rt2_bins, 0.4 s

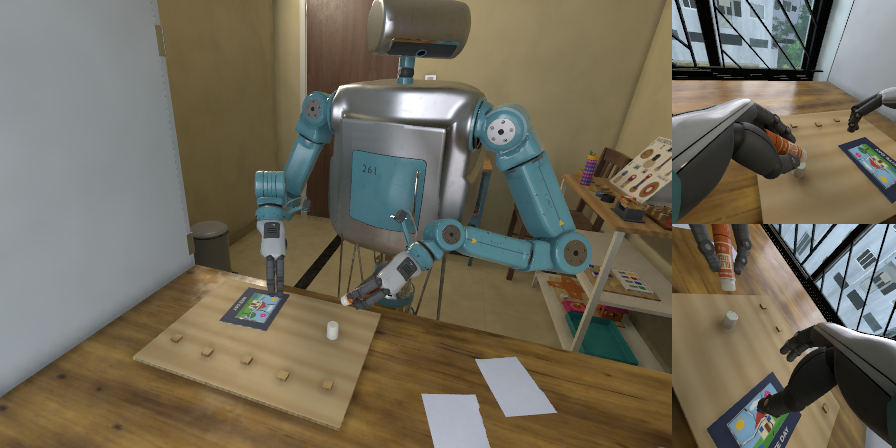R 414 -123 866, 0 0 -100, 80 61 0, 72, tips 15 3 124, 23 92 125, 6 89 125. L 376 63 880, 18 -72 -67, -97 -25 0, 15, tips 15 -30 124, 24 -60 125, 6 -61 125. Base. Camera 925 339 1299, -79 -48 -39, -53 85 3

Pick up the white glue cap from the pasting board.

0 121 199 116 128 128 231 111 128 133 128 128 123 128 128 125 128 143 166 132 128 128 128 253 128 128 128 128 128 128 128 128 128 128 128 128
